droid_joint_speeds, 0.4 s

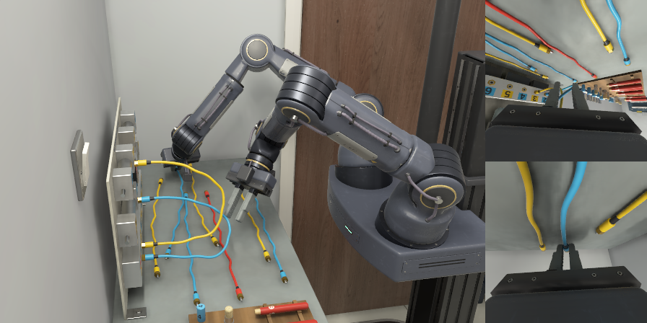R joints 14 56 6 81 -90 62 127, 581 -422 29, 15 -69 -70, 98 21 0, 11. L joints -18 61 34 104 -90 90 144, 460 30 103, 51 49 -70, -70 72 0, 23. Torso joints 504. Base. Camera 617 1055 727, -15 -89 -42, -99 17 0

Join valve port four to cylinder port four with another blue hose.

[0.06, -0.15, 0.01, -0.08, 0.18, 0.08, -0.18, 1.00, -0.07, 0.47, -0.16, -0.86, -0.10, -0.07, -0.35, 0.79, -0.001, 0.000, 0.000, 0.000]
